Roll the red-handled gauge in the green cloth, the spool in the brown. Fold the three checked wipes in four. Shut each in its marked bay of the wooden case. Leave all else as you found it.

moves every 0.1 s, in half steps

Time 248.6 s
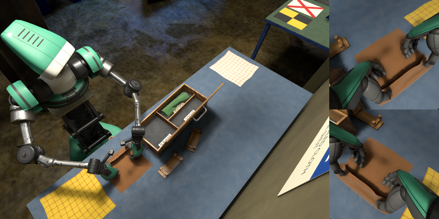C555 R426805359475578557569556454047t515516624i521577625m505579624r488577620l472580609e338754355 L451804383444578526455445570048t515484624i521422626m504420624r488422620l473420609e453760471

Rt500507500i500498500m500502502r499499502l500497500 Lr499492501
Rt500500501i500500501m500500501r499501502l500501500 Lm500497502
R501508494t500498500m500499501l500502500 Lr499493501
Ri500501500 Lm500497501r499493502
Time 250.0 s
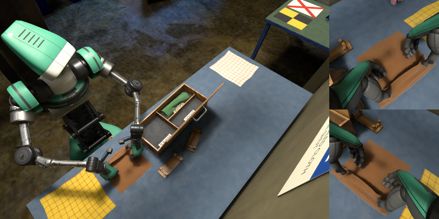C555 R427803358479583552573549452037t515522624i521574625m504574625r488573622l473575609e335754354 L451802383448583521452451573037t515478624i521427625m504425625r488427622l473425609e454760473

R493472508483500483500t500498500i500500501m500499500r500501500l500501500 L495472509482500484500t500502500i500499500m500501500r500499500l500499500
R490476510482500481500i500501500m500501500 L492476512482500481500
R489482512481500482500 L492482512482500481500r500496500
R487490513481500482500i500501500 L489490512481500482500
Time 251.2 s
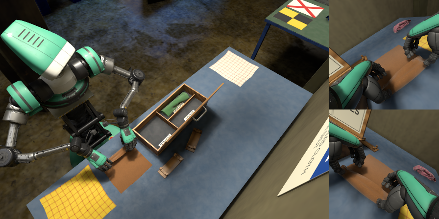C555 R420798365516598515582495442040t515519624i521574625m504575625r488575622l473577609e310754352 L445797389485598484443505582040t515481624i521426625m504426625r488425622l473423609e457765499

R484510518482500481500 L485510517481500482500
R483514517483500483500 L484514518483500483500
R486516514486500486500 L486516514485500484500
R492514509488502489500 L489514509488500489500e495506522
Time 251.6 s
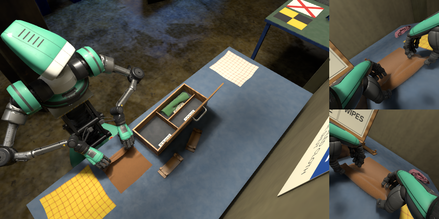C555 R418801368528596504580479444040t515519624i521574625m504575625r488575622l473577609e304757354 L443800392497596472445522581040t515481624i521426625m504426625r488425622l473423609e455767506

R495510507492500491500 L494510505492500493500
R498504504496500495500 L500504503496500495500
hold
R500500500
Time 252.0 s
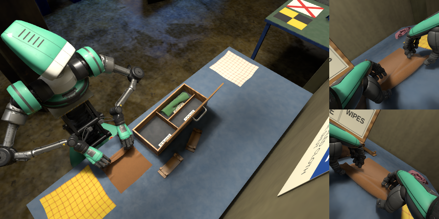C555 R417801368530595501579475444040t515519624i521574625m504575625r488575622l473577609e302758354 L442801392500595470446525580040t515481624i521426625m504426625r488425622l473423609e454767508

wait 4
R499500498
hold
hold
hold
R500500500 L500500500
R502504499 L500504500
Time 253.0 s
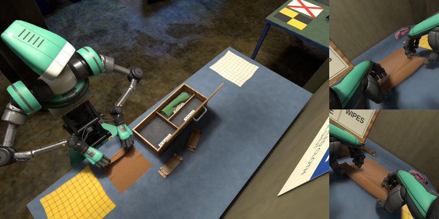C555 R417802368530595501579475444040t515519624i521574625m504575625r488575622l473577609e302758354 L442801392500595470446525580040t515481624i521426625m504426625r488425622l473423609e454767508

R502508499 L502508499
R502512499 L502512499
R502514499 L503514497
R503516497 L503516497
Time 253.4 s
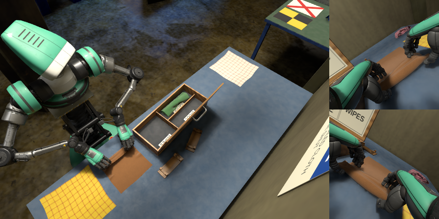C555 R418804367530595501579475444040t515519624i521574625m504575625r488575622l473577609e302759355 L443803392500595470446525580040t515481624i521426625m504426625r488425622l473423609e454768508

R503516497 L503516497
R503516497 L503516497
R503516497 L503516497
R503514497 L503514497
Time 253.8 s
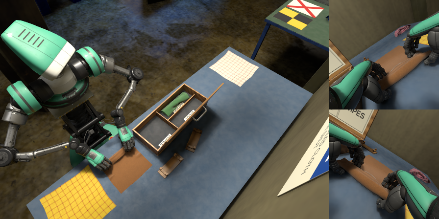C555 R418807367530595501579475444040t515519624i521574625m504575625r488575622l473577609e303761355 L443807391500595470446525580040t515481624i521426625m504426625r488425622l473423609e453769508

R502510499e503498497 L500510497
hold
R500508497 L502508499t500500501
hold
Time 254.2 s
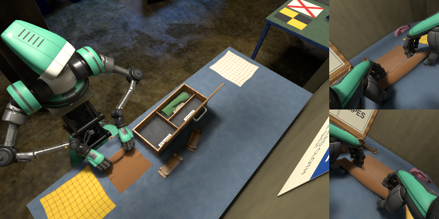C555 R418808367530595501579475444040t515520624i521574625m504575625r488575622l473577609e303760355 L443807391500595470446525580040t515480624i521426625m504426625r488425622l473423609e453770508

Rt501499501
hold
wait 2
R503508497501500502500t500503500i500496500m500496500r500496500l500497500 L503508497t500497500i500503500m500503500r500504500l500503500
Rt500504500i500495500m500495500r500495500l500496500 L505508496501500502500t500495500i500504500m500504500r500505500l500504500
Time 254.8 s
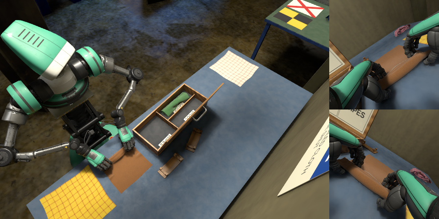C555 R418808367530595502580476444038t515520624i521573625m504573625r488573622l473576609e303760355 L443807391499595470446525580038t515480624i521427625m504427625r488427622l473425609e453770508

R505508496501500502500t500505500i500495500r500495500 Li500504500m500504500r500505500
Ri500494500m500495500r500495500l500496500 Li500504500m500504500r500505500l500504500
Rt500505500i500494500m500495500r500495500l500496500 Lt500495500i500504500m500504500r500505500l500504500
Rt500505500i500494500m500495500r500495500l500496500 Lt500494500i500504500m500504500r500505500l500504500
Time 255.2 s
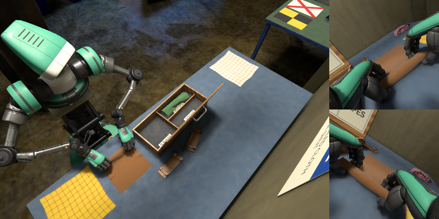C555 R419808367529596502580477444030t515522625i521567626m504566625r488567622l473571609e304760355 L443807391499596471446524581032t515479625i521432625m504432625r488433622l473430609e453770507

Rt500506500i500493500m500495500r500495500l500495500 Li500504500m500504500r500505500l500505500
Rt500507499i500493499m500495500r500495500l500495500 Lt500493499i500504500m500504500r500505500l500505500
R500508497t500508499i500497499m500495500r500495500l500495500 Lt500492499i500505500m500504500r500505500l500505500
Rt500504499m500494500r500495500l500494500 Li500506500m500504500r500505500l500506500
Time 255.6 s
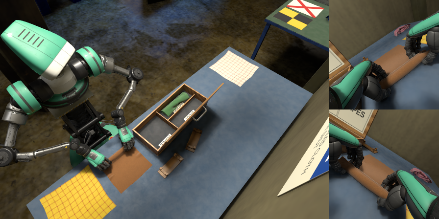C555 R419808367529596502580477444027t515522625i521566626m504563626r488561622l473565609e304760355 L444807391499596471446524581028t515478625i521433626m504437625r488439622l473435610e453770507

Rm500494499r500495500l500494500 Lt500497499i500507499m500505500r500505500l500506500
Rm500493499r500495500l500494500 Li500502499m500505500r500505500l500506500
Rt500503500m500493499r500495500l500494500 Lm500506500r500505500l500506500
Rm500493499r500495500l500494500 Lm500507499r500505500l500506500
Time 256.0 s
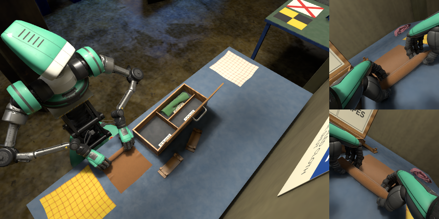C555 R419808367529596502580477444026t515521625i521565626m503559627r488555622l473557610e304760355 L444807391499596471446524580028t516479625i521435626m504438627r487444622l473443610e453770507

Rt500509499i500496499m501496498r500500499l500499500 Lt499497500m500505499r500506500l500506500
Rt501519496i499491498m501494497r500500499 Lt500489499i499505499m500504498r500499499l500498500
Rt502527492i499487496m501491495l500501500 Lt501480496i499509498m500507497
Rt502528492i499486496r500499500 Lt502472492i499513496m501509495r500499498
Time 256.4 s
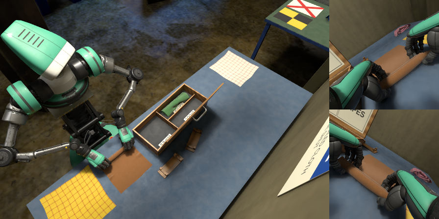C555 R419808367529596502580477444024t516523625i521565626m504560627r487555621l473557610e303760355 L444807391499596471446524581027t516479625i521435626m503439627r487444622l473443610e453770507

Lt502472492m501510496r500501500l500499500
Li500514496
Ri500485495r500499500l500499500
Rt501527492
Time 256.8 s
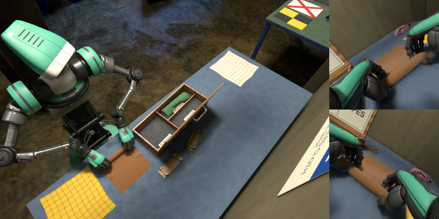C555 R419808367530596502580477444023t516524624i521565626m504560627r487554622l473556610e303760355 L444807391499596471446524580026t516477624i522435626m504438627r487444622l473443610e453770508

L500506497501500502500l500501500
R502506499504500505500m501489496 L500506497504500505500
R503506497508500509500r500499500 L500506497508500509500
R503506497512500511500 L502506496512500511500
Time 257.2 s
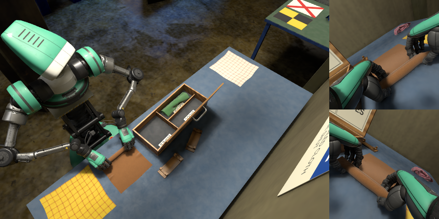C555 R419808366526596505580482443023t516524625i522565626m504560627r487554622l473556610e304759354 L444807391495596474445519581026t516477624i522435626m504438627r487444622l473443610e454769507

R503506497512500511500 L502506496513500513500
R502506499513500513500 L500506497513500513500
R503504500513500513500 L499506498512500511500
Ri499484495l500499500 L499506498509500508500
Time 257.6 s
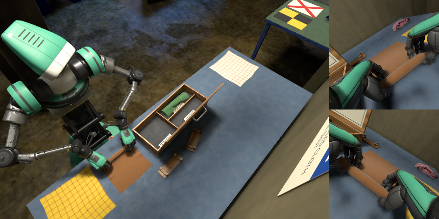C555 R419808366518597513581493442023t516525625i522565626m504560627r487554622l473556610e307758353 L444807391488597481443509582025t516477624i522435626m504438627r487443623l473443610e455768504

Lm500511496
R500504503501498502500
L496504501501500502500
Li499515495r500502499
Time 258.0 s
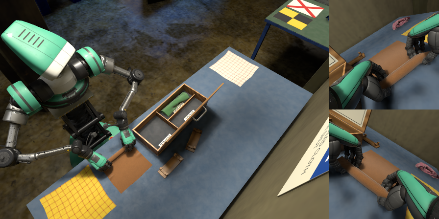C555 R419808366518597514581493442023t516525625i522565626m504560627r487554622l473555610e308758353 L444807391487598482443507582025t516477624i522435626m504438627r487444623l473443610e455768503

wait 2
R500504503501500502500 L497504500501500502500
R500504503504500505500 L497504500504500505500
R501502502506500508500 L499504498508500507500
R503502500510500510500 L500502497510500510500t501473492m501511495r501502499l499501500
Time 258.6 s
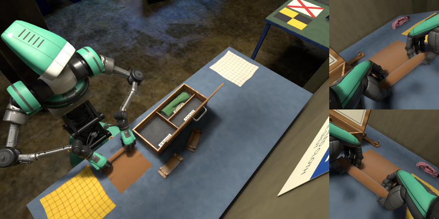C555 R419808366516597516581497442023t516525625i522565626m504560627r487554622l473555610e309758353 L444807391485598485443504582025t516477624i521435626m504439627r487444622l473443610e455768502

R503500500513498513500 L500500497513500513500e506488479
R503498500515498516500r500499500 L499498496515500516500
R504496499515500516500 L501498494515500516500
R504496499515500516500 L501496494515502516500t501475493i499514496m500511496
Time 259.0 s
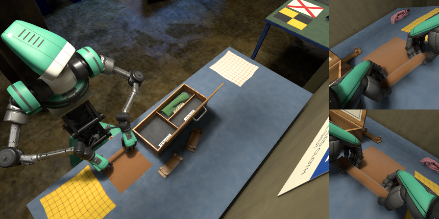C555 R420808365506597525581510442023t516524625i521565626m504560627r487553622l473555610e313756352 L445807390475597494443490582025t516477624i521435626m504439627r487444622l472444610e456766497

R504494499517498515500 L501494494515500516500t501473493i499515496
R503494497518498516500m500488495 L499494496515500516500t501473492
R504494499517500515500 L502494496515500516500t501472492i500516495m501512495r500503499
R504494499515500516500 L502494496515500516500t502471492r500504500l500501500
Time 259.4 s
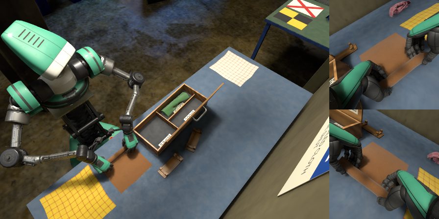C555 R420807365495593537579526445023t516524625i521565626m503560627r487553622l473555610e318755352 L445807390464593505445475580025t516477625i521435626m503439627r487444622l472444610e457764492

R506494498515500516500 L502494496515500516500
R505494496515500516500 L501494494515500516500i499516495
R505494496517500515500t502527492 L502494493517500515500
R505496496517500515500e531490500 L502494493517500515500m501513495
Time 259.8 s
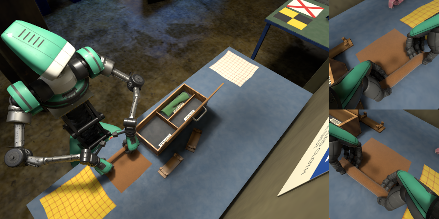C555 R420807365485587547575541448023t515525625i521565626m503560627r487553622l473555610e324755352 L446806389454588515449460576024t516477625i521436626m503439627r487445623l472445610e456763486

R506496498514498514500 L503496495515500516500l500501500
R506496498514498514500 L503502497515500516500t501473491i499515495r501506498
R505498496515500516500 L502502499515500516500t501475492i499513496r501505498
R505498496515500516500 L500502497517500515500t501481495i500510498m501509497l500501500
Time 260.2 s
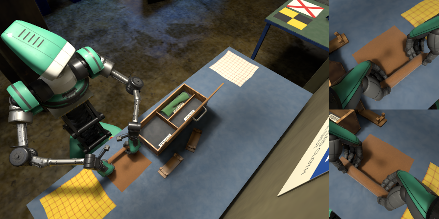C555 R421807364476579556570554454023t516525625i521565626m503560627r487553622l473555610e330754353 L446805388445580524454447571016t515473625i521442625m503442627r487448622l472446610e455762479

R505500496514500514500i499483495 L500504497516500513500t500488497i500504499m501507497r500502499
R503500497512500511500 L500504500513500513500t500491498m501507498l500501500
R502500499509500508500r500499500 L498504501510502510500t500491498i500503499l500502500
R500500500508500507500t502528491l500499500 L498504501507502505500
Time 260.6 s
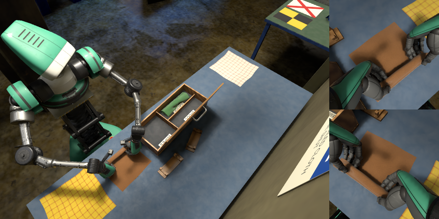C555 R422806364470572562565563459022t516525625i521565626m503560627r487553622l473555610e336754355 L447805388438572531459437566014t516471624i521443625m504442627r487450621l472447610e454761473

Rt502526492i499484495 L498502501504500502500
L497502503m500507497
Rt502528492i499483495m501488495
hold
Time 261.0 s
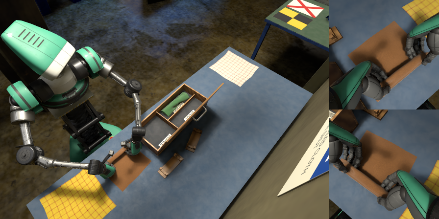C555 R422806363469571564565565460022t516525625i521565626m503560627r487553622l473554610e337754355 L447805388437571532460435565013t515471624i521443625m504443627r487450621l472449610e453760472

hold
Rt502529491i500482495m502487495r500498499l500499500
hold
hold
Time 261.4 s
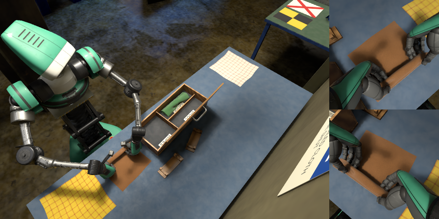C555 R421807363469571564564565459022t516525625i522565627m504559628r487551621l473553610e337754355 L447805388437571532460435565013t515471624i521443625m504443627r487450621l472449610e453761472

Ri499481494m501486494r500498500l500499500
Rt501530491m500486494
hold
Rl500499500
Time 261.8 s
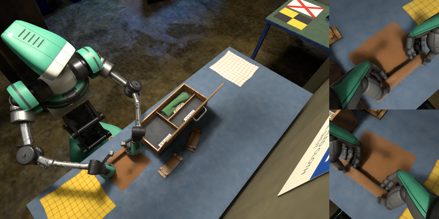C555 R421807363469571564564565460022t515524625i522564627m503558628r487550622l473552610e337754355 L447805388437571532460435565013t515471624i521444625m504443627r487450621l472449610e453761472

Rt502531490i498481494m501486494
Rr500499500l500499500
Rt502528491i499482494m501487494
Rt502530491i499481494m501486494l500499500
Rt502531490
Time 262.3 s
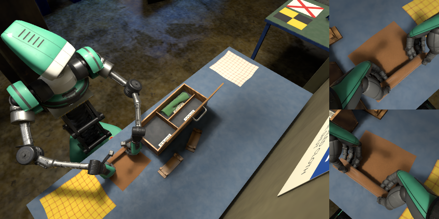C555 R421807363469571564565565460022t515524625i521564627m503558629r487549622l473551610e337754355 L447805388437571532460435565012t515471624i521444625m504443627r487450621l472449610e453761472

hold
Rt503532490i499480493
hold
hold
Rm501485493r500499500l500499500
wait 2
R501498502496500498500t503529491i500483494m502489494r500502500l499502500
R501498502493500495500t502517496i500493497m502500498r500511501l499507500
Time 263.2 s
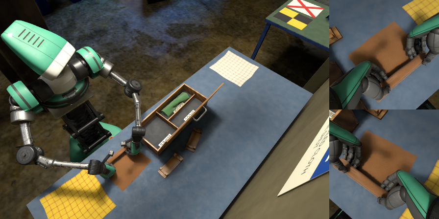C555 R421807364469571563565564459022t514524626i521564627m502558629r487548622l473550610e337754355 L447805388437571532460435565012t515471624i521444625m504443627r487450621l472449610e453761472

R500498500491500492500t501504498i500502498m501506496r500516501l499516501
R503498500491502489500t500500499i500505499m500511499r501516500l499517500
R503498497488502489500t501500499i500505499m501511499r501509499l500511500
R503498497488500489500m501511498r500510500l501508499
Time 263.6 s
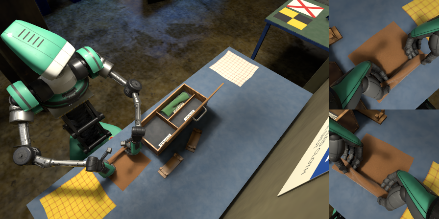C555 R422806364474577558569557455026t515525624i521568626m504564626r488563621l472567610e333754354 L447805388438571532460435565011t515470624i521445624m504444626r487450621l472449610e453761472

R500500497488500489500i500501500m501509499r500509500l501505499 Li500501500
R500502497491500489500m500508499r500509500
R500502497494500492500
R500502497496500495500m500504501r500507501
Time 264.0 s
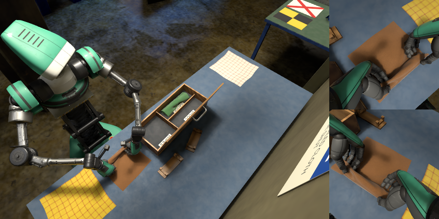C555 R422806363479582553572549452031t515524624i521570626m504572624r488569620l473572609e329754353 L446805388437571532460435565010t515470624i521446624m504444626r487450621l472449610e453761472

Rm500502501r499506501
Rt500505499i500497499m500503501r499498501l500497500
Rt501510498i500495499m500501501r499497501
R502502496t501515496i500493498m500499500 L500502500499500498500t500493498i500499500m500504498r500498500l500498500
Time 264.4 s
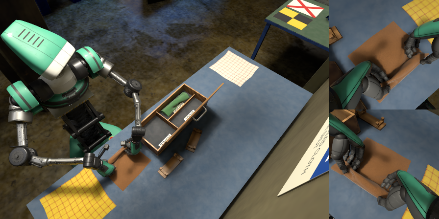C555 R422806363480583552573548451028t515526624i521567625m504572624r487568621l473570609e329754353 L447805388437571532460435565010t516470624i521446624m504444626r487450621l472449610e453761472

R502500496t501514497i500494499 L500502500496500495500t500498499i500493501m500496499r500491501l498491500
R502498496501500502500t500508499i500498500r500499500 L502498499491500492500t500504500i500487501m500491500r500484501l499486500
R502496496503500503500t499502500i500501501m500501501l500499500 L503496497487500487500t500507501i500486501m500486501r500487500l499484500
R503494497t499497501i500502501r500498500l500498500 L505492496485500484500t499507501m501489500r500491499l501488500
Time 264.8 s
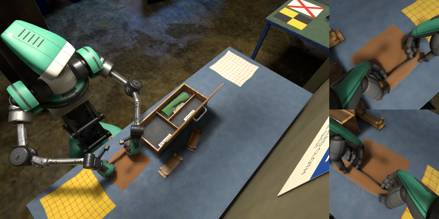C555 R422805363479582553573549452019t516533623i521564625m504572624r487567621l473569609e330754353 L447805388441576528457441568022t516472624i521435625m503436626r487437622l471436610e454761475

R503488497m500500501r500498500 L505488496482500484500i500496500r500493500l501493500
R502484496499500498500t499495501l500498500 L503484497487500487500r500495500
R500482497r500499500 L503482500
R500482497499500498500t500494501i500504500m500497500r500505500l500505500 L502482499497500497500t500499500
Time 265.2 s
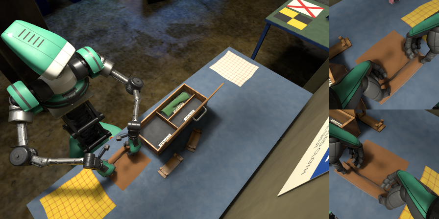C555 R423803362479582553573549452025t515529624i521565625m504572625r487565621l473567609e330753353 L448802387448583522452451573031t515476625i521431625m504430626r487430621l472429610e456761478

R503484497499502498500 L502484499t500499500
R502490499 L502488499
L500494500e504492502
hold
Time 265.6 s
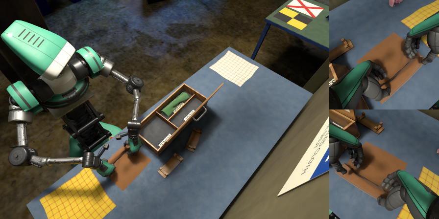C555 R423800362480583552573548451029t515525624i521569625m504569625r487570621l473572609e330752353 L448800387449583521452452573030t515476625i521431625m504430626r487430621l472429610e456760478

hold
R498496501497500497500t500498500i500501500m500501500r500501500l500501500 L501494502t500501500i500499500m500499500r500499500l500498499
R497492505493500495500t500493500i500507500m500507500r500507500l500507500 L503488503499502498500t500507500i500493500m500494500r500493500l500492499
R495486509488502489500t500488500i500512500m500512500r500512500l500511500 L505476506496504495500t500513500i500488500m500488500r500488500l501490500
